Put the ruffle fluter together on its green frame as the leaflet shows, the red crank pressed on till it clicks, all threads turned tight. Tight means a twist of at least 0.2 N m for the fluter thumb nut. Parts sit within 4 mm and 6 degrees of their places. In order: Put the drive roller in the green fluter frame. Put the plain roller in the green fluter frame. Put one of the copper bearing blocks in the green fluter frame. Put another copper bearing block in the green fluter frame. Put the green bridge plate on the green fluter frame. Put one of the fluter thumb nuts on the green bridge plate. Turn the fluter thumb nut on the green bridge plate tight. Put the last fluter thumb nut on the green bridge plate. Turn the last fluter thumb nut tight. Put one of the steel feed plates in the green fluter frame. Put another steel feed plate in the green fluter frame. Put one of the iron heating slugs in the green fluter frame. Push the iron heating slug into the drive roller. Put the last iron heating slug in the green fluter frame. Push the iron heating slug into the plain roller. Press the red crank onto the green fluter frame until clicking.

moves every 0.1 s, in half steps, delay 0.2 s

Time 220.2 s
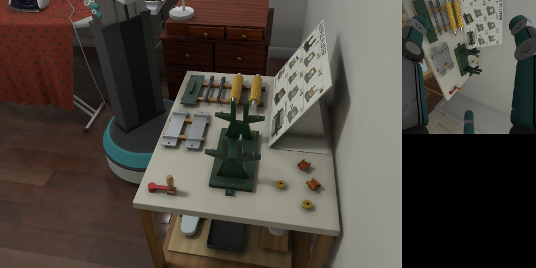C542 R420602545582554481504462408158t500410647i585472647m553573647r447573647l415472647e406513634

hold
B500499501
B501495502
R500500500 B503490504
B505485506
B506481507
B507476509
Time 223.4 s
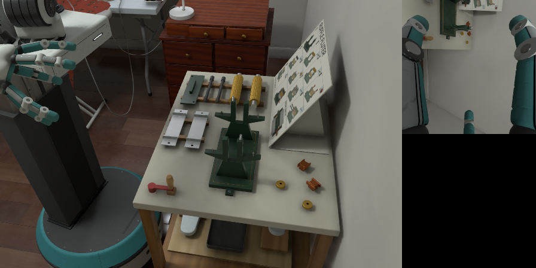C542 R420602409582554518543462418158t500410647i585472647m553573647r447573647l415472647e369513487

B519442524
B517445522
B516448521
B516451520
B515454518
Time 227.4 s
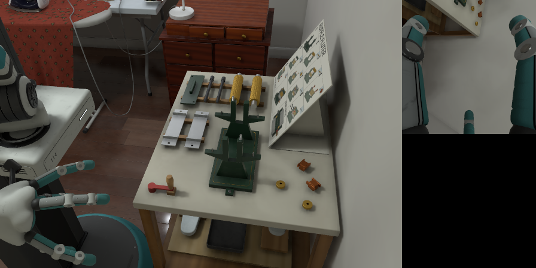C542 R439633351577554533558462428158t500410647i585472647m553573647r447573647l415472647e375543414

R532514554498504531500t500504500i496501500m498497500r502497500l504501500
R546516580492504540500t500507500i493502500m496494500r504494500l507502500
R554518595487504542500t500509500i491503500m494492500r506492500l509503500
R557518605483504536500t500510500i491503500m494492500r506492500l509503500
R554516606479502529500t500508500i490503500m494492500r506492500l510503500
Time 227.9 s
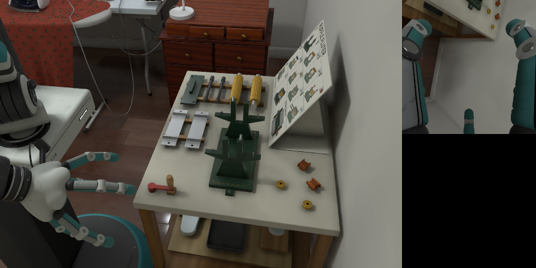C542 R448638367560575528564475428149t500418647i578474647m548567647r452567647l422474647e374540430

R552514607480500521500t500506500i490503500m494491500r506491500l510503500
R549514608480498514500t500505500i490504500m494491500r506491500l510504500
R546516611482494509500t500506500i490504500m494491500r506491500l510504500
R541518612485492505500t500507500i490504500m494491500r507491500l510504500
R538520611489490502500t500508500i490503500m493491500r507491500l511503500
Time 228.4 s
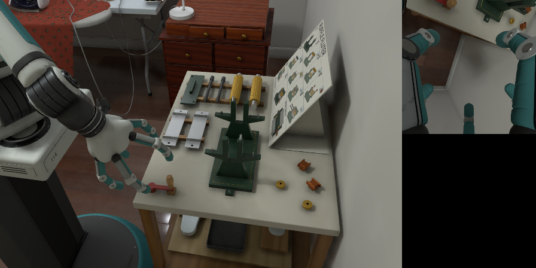C542 R461642393545589513569475432122t500428647i564479647m540555647r460555647l436479647e365540443

R535520612492490499500t500508500i489503500m493491500r507491500l511503500
R530522614494490498500t500508500i496501500m497497500r503496500l504501500
R526524615496488499500t500509500i495501500m497496500r503496500l504501500
R524522614499488497500t500508500i497501500l503501500
R524520614499490497500t500503499i493502499m496494499r504494499l507502499
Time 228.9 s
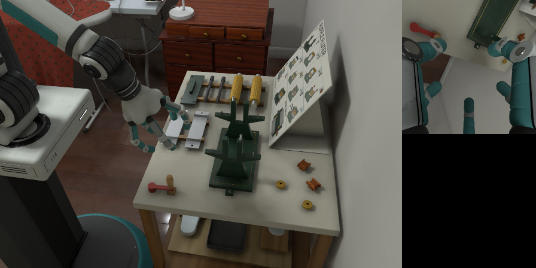C542 R472648425543590507575469442096t500441647i552483647m532544647r468543647l449483647e359541441

R521520615501492498500t500516496i475508493m485479493r515479493l525508493
R521522615503492499500t500503500i500500499m500501500r500501500l500500499
R524522614504494499500i507498501m504506501r496506501l493498501
R528522614506498500500
R533524611506502502500
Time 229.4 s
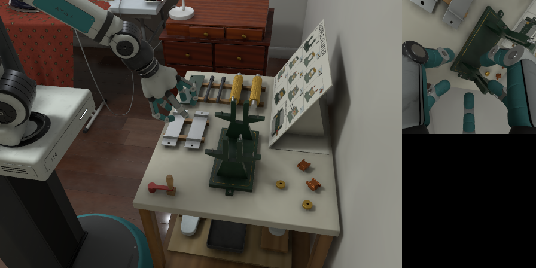C542 R479655461544589509579467448077t500451646i543486645m527537646r474537646l457486645e370540438

R538526609505504504500
R543536602502508505500
R547546597500512506500
R552552592497514508500
R556554589495516507500
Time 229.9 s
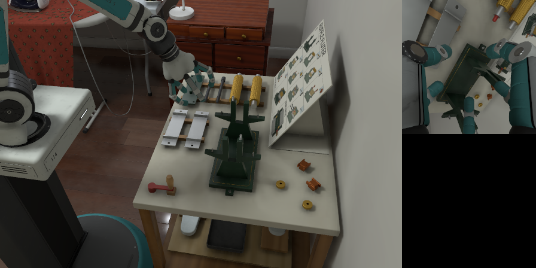C542 R489662488542590509577470444085t500449647i548484646m530541646r471541646l452484646e388542446

R558550588495518502500
R559546591492518497500
R556540589494516494500
R553536584497514490500
R546530573497512490500
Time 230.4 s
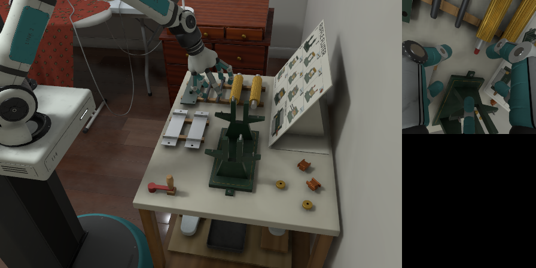C542 R507677517540591496567467433085t500449647i548484646m530541646r471541646l452484646e415560471

R538526562499510491500
R528518548501508492500
R520512534500504494500
R510504518
R501500503501500498500
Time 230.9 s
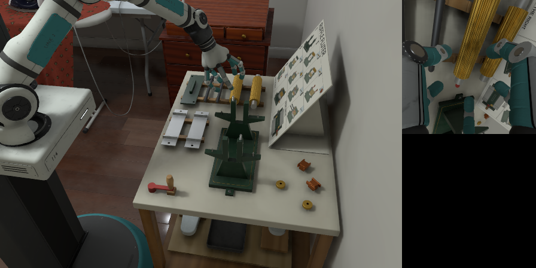C542 R517684532545589490559462428085t500449647i548484646m530541646r471541646l452484646e422572482

hold
hold
hold
R498498499
R506506506
R520518522
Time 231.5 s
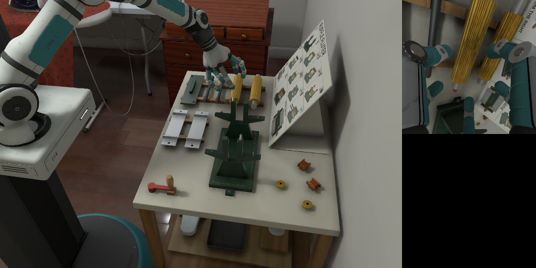C542 R518684534546588490558462428085t500449647i548484646m530541646r471541646l452484646e423574484

R529532527
R531542519501500498500
R527542507
R522538499
R514528496
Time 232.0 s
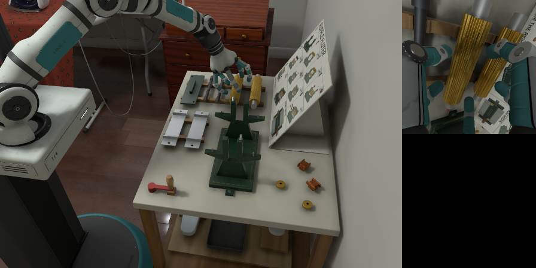C542 R525693539546588490558461428085t500449647i548484646m530541646r471541646l452484646e428584488

R506512496
hold
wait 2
Rm501501501
Rt500502500i499500500m499499501r501499500l501501500
Rt500506499i495502500m497497500r503496500l505502500
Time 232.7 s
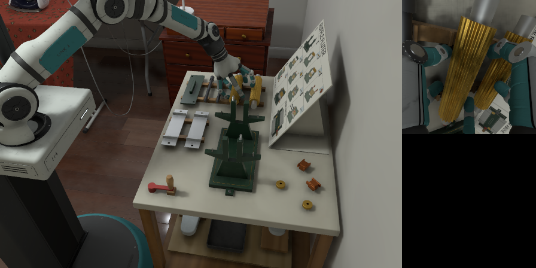C542 R528698539547588491558461428085t500449647i548484646m529540646r471541646l452484646e431589489

Rt500509500i492503500m495494500r505493500l508503500
Rt500510500i490503500m494492500r506491500l510503500
Rt500498500i489503500m493491500r507491500
Rt500503499i497501499m499498499r501498499l503501499
Rt500510497i492502497m495493497r504493497l511504496
Rt500518495i486503495m491487494r507488495l520508493
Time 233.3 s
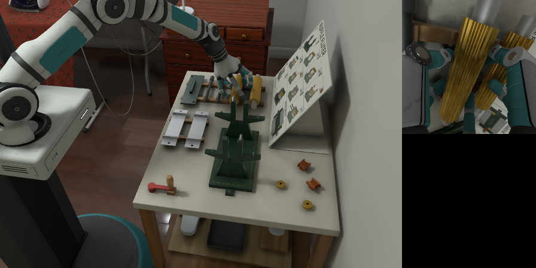C542 R528698538547588490558461428065t500455647i538488647m522531646r478532646l459486647e431589489

Rt500518494i483503494m489485493r509485494l522509492
Rt500518494i481501493m491488494r507483494l522510492
Rt500517495i483497495m495493497r503484495l521510492
Rt500516495i487494497m497496499r499486497l520511491
Rt500515495i488492498r498486497l520513491
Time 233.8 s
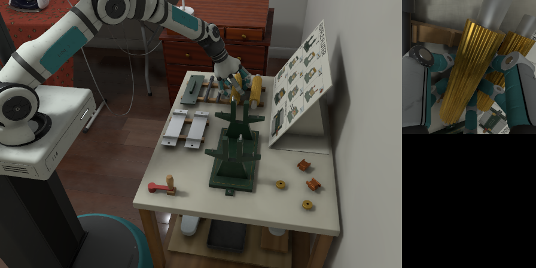C542 R528699538547588490558461428039t500465645i528496642m511516639r488525643l467487645e431589489

hold
Rt500515494i488491497r496485496l519514490
hold
Ri488489496m500499500l519515489
Rr495484496l519515490
hold
R496488499t500514495i488487497r494484496l518516491
R496464494500498500500
R496436486500496500500r493483496l518517490
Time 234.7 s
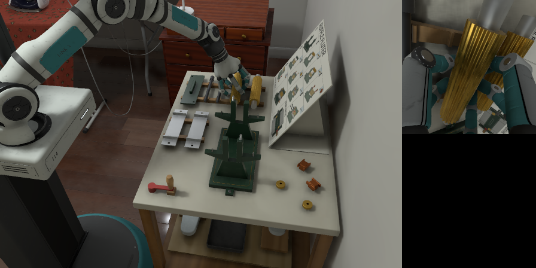C542 R528698539547588491558461428036t500466645i527496643m510513639r488525644l468487646e431589489

R497406467501494498500
R496392452503490497500
R498388444504488495500
R502392439504488495500i489488497r492483495l517518489
R502398433505490493500
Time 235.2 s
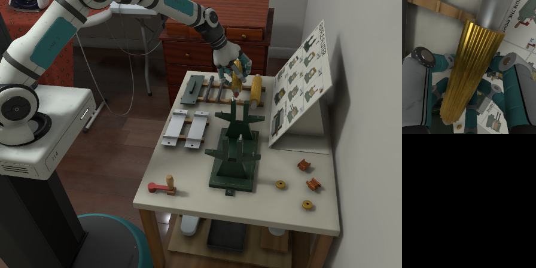C542 R528678531550587495561461431037t500465646i527495644m510513639r488525644l467487646e426575481

R502408422503492492500
R498432404499496496500
R494454390
R494468384496504499500
R494470384496506499500t501515494l517519489
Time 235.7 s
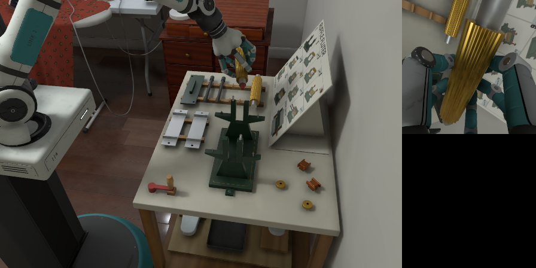C542 R529656509555584501564459435037t500465646i527495644m510513639r488524644l467487646e416558465

R492474383498506499500
R490478382498508499500
R485490387496510501500
R479502395495510502500
R476510411496510505500
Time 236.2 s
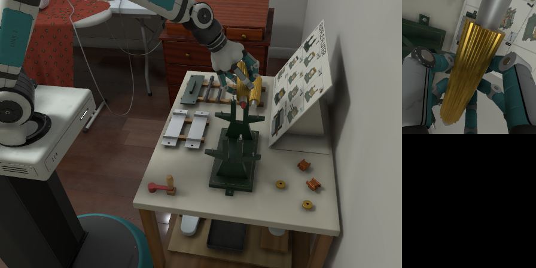C542 R527651476556583497560457433037t500465646i527495644m510513639r488525644l467488646e408549451

R475512426498508506500
R477510443498506506500
R483506458499506504500
R491500478
R494494492497502501500
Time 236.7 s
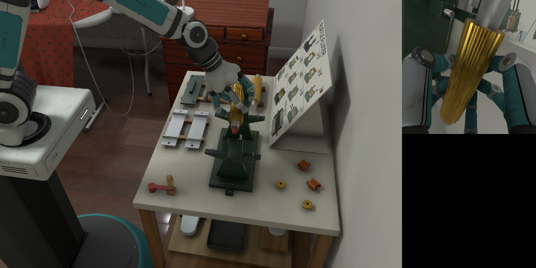C542 R521655454552585491556458429037t500465646i527495644m510513639r488525644l467488646e404547445

hold
R496494501
hold
R496496499502500501500
R498512499505502504500
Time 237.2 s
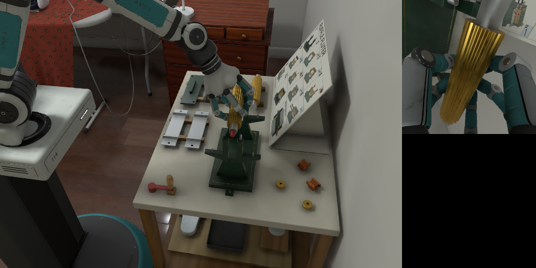C542 R521656453552585489556457429037t500465646i527495644m510513639r488525644l467488646e404547444

R498528499506504506500
R497528501504504508500
R498516499502502505500
R497504497503500503500t501516494i488488497
R494498492502498505500
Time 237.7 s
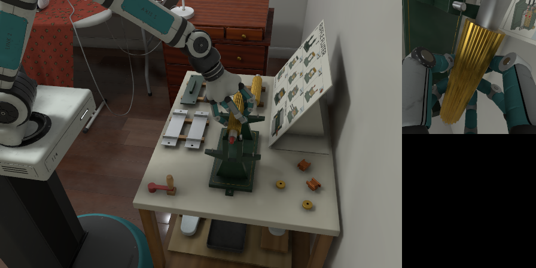C542 R521663454547588491556462426037t500465646i527495644m510513639r488525644l467488646e409549445

R494496492499498502500
R496498494496500501500t501516493i488488496m501501501
R496502499490500503500
R496508501485500505500t501515494m499500500
R496506499490500505500
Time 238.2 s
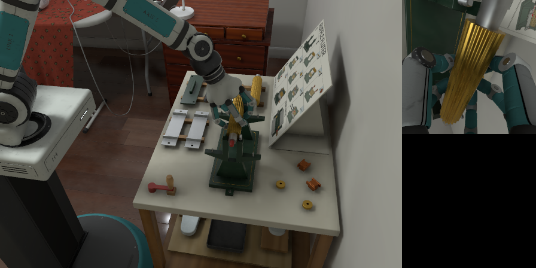C542 R521664453546588490557462427037t500465646i527495644m510513639r488525644l467488646e409549445

hold
hold
hold
R496516499t501516493m500499499
R496542501499500502500
R496556501
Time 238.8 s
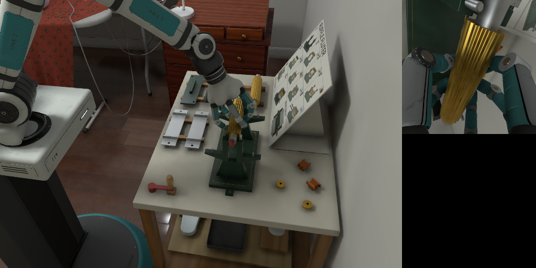C542 R521666453544589485558460429036t500465646i527495644m510513639r488525644l467488646e412551446

R497554501m501501501
R496546501501500503500
R496536501501500504500t501516494m499499500
R496518499
hold
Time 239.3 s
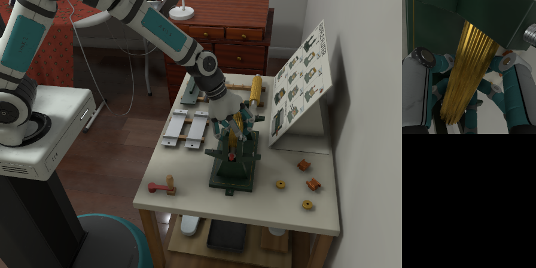C542 R521682453542590485559461429037t500466645i527495643m510514640r488525644l467488645e421557448

Rt501516493m501501500
hold
R496494499t501516493m499499499
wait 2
R494492498m501501501
hold
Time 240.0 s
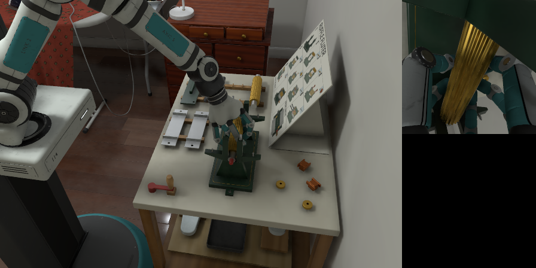C542 R521684453541590485559461429036t500466645i527495643m510513639r488525644l467488645e422557448

hold
R496498499503500499500t501512495i492495498m499499499r497489497l515511493
R496500499504498499500t500504498i497498499m499499499r499496499l505505498
R496498499504498499500t500499500i500499500m500500499r499500500l499500500
R498496499506498500500i500499500m501501500
R498494499506498500500i500498500r498500500l499500500
R496492499504500499500t500500499i501498500m501502501r498500500l499501500
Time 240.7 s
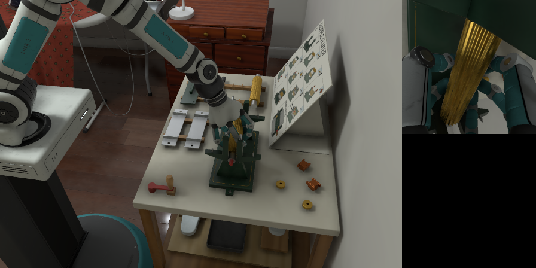C542 R521684453542590488559463429038t500463646i529496644m510514639r489526644l466487646e422557448

R496492501504500499500t500499499i503497500m502503501r497502500l497500500
R496490501t500494499i509494501m507510503r490508501l493499500
R496492499t500490500i516490502m513518506r485513502l488498500
Rt500486501i520488502m515520506r482516502l485498500
Rt500490501i517489501m511516504r483513501l491498500
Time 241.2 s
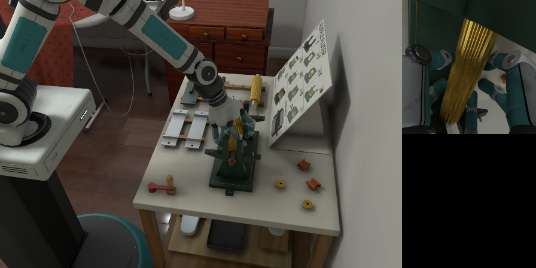C542 R521683453543590492560465428059t500455646i538491645m517523643r480534645l458485646e421556447

Rt500498500i508495500m507509501r494504500l498500500
R496494499t500503500i499500500m503505500r501498500l502500500
R485472501i496502500m502503500r503496500
R475442504501500498500t500501500i498501500m500501500r502498500
R472412507502502494500i498501500m501502500
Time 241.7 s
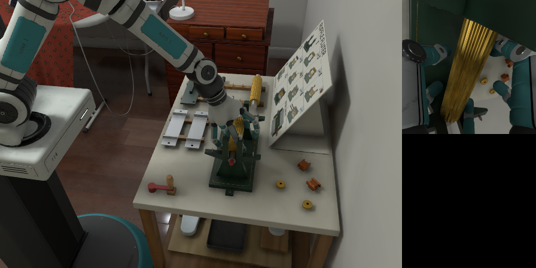C542 R520682454542590492560465428086t500449646i551483646m528539646r469543646l451484646e421556447

R477392511504502489500
R492382516508504482500
R505380517512506477500
R512378515513508475500
R512384519513506475500
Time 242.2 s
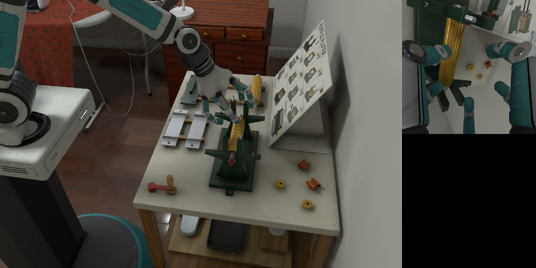C542 R516655457552585495554462425086t500449646i549484646m529541646r470541646l452484646e402546444

R511410542511502481500
R507446566510498489500
R498500584507494498500
R490548594501490509500
R488566600500488513500
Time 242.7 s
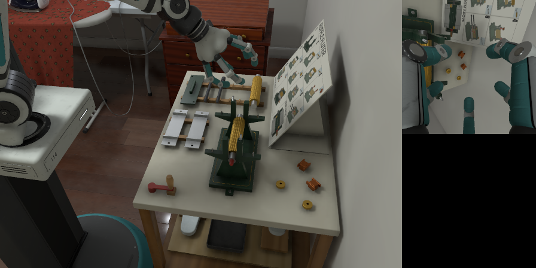C542 R519633472565576502546463420086t500449646i548484646m530541646r470541646l452484646e390543444

R492566601497490514500
R496562602495490513500
R499556606496490511500
R504550609495492509500
R510546611493494508500
